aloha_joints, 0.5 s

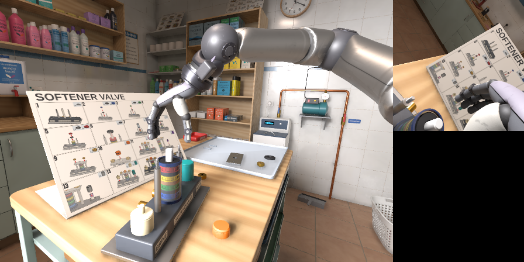R joints 140 55 54 120 -91 -58 51, 478 -117 181, 0 0 -100, 97 23 0, 67, tips 12 -1 104, 18 79 106, 3 79 106, -11 80 102. Torso joints 726. Base. Camera 229 191 271, 50 -84 -19, -86 -52 3
[2.452, 0.957, 0.940, 2.096, -1.588, -1.009, 0.895, 0.83, 0.012, -0.001, 0.104, 0.018, 0.079, 0.106, 0.003, 0.079, 0.106, -0.011, 0.080, 0.102, 0.726, 0.000, 0.000, 0.000]

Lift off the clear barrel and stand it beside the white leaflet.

[2.386, 0.957, 0.868, 2.150, -1.738, -0.926, 0.999, 0.83, 0.012, -0.001, 0.104, 0.018, 0.079, 0.106, 0.003, 0.079, 0.106, -0.011, 0.080, 0.102, 0.726, 0.000, 0.000, 0.000]
